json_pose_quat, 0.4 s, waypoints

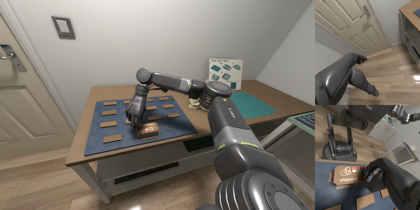R 463 -228 74, 0 1 -100, -60 80 1, 20, tips 15 29 124, 24 65 125, 6 65 125, -10 40 66, -21 39 60. L 405 449 288, 0 0 -100, -100 0 0, 96, tips 15 12 123, 21 -106 124, 4 -106 125, -13 -107 122, -28 -104 102. Base. Head -38 30. Camera 153 -55 470, 59 -53 -61, -60 -79 11
{"right": {"position": [0.463, -0.228, 0.074], "rotation": [0.002, -0.314, 0.950, 0.005], "gripper": 0.020, "thumb": [0.015, 0.029, 0.124], "index": [0.024, 0.065, 0.125], "middle": [0.006, 0.065, 0.125], "ring": [-0.010, 0.040, 0.066], "little": [-0.021, 0.039, 0.060]}, "left": {"position": [0.405, 0.449, 0.288], "rotation": [0.001, 0.707, -0.707, 0.000], "gripper": 0.096, "thumb": [0.015, 0.012, 0.123], "index": [0.021, -0.106, 0.124], "middle": [0.004, -0.106, 0.125], "ring": [-0.013, -0.107, 0.122], "little": [-0.028, -0.104, 0.102]}, "base": [0.000, 0.000, 0.000], "head": [-0.658, 0.527]}

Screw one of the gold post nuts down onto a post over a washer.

{"right": {"position": [0.464, -0.226, 0.074], "rotation": [0.002, -0.727, 0.687, -0.001], "thumb": [0.015, 0.030, 0.124], "middle": [0.006, 0.064, 0.125]}, "left": {"position": [0.405, 0.450, 0.289], "rotation": [0.002, 0.707, -0.707, 0.000]}}
